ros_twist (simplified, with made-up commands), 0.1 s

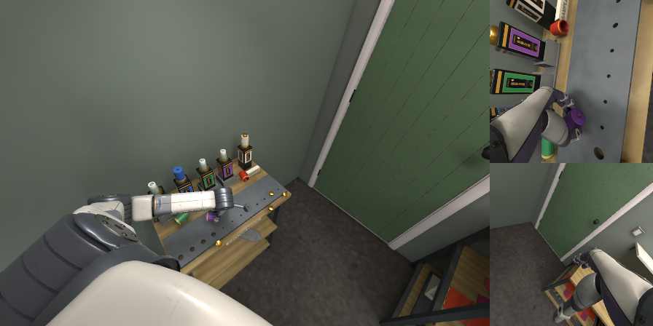R 427 -456 392, 0 0 -100, 100 0 0, 96, tips 15 -12 123, 21 106 124, 4 106 125, -13 107 122, -28 104 102. L 392 366 40, -39 16 -91, -81 -52 26, 33, tips 15 -22 124, 24 -70 126, 6 -70 125, -10 -40 64, -22 -39 58. Base. Head 32 44. Camera 120 44 765, 61 38 -69, 53 -85 0

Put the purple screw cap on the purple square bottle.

right_twist: {linear: {x: 0.000, y: 0.000, z: 0.000}, angular: {x: 0.00, y: 0.00, z: 0.00}}
right_gripper: {position: 0.096}
right_thumb: {thumb_x: 0.000, thumb_y: 0.000, thumb_z: 0.000}
right_index: {index_x: 0.000, index_y: 0.000, index_z: 0.000}
right_middle: {middle_x: 0.000, middle_y: 0.000, middle_z: 0.000}
right_ring: {ring_x: 0.000, ring_y: 0.000, ring_z: 0.000}
right_little: {little_x: 0.000, little_y: 0.000, little_z: 0.000}
left_twist: {linear: {x: 0.014, y: -0.002, z: 0.059}, angular: {x: 0.00, y: 0.00, z: 0.00}}
left_gripper: {position: 0.018}
left_thumb: {thumb_x: 0.000, thumb_y: -0.012, thumb_z: -0.003}
left_index: {index_x: -0.008, index_y: 0.019, index_z: 0.000}
left_middle: {middle_x: -0.008, middle_y: 0.010, middle_z: -0.002}
left_ring: {ring_x: 0.000, ring_y: 0.000, ring_z: -0.018}
left_little: {little_x: 0.000, little_y: 0.000, little_z: 0.000}
cmd_vel: {linear: {x: 0.000, y: 0.000}, angular: {z: 0.00}}
head: {pan: 0.00, tilt: 0.00}
